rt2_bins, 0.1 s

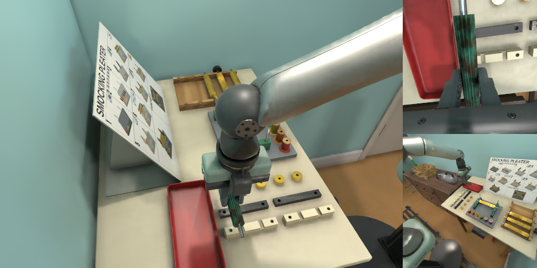R 639 -11 127, 0 0 -100, -100 5 0, 21. Camera 761 275 612, -15 -69 -71, -98 22 -1

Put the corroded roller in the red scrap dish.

0 130 128 126 128 128 128 254
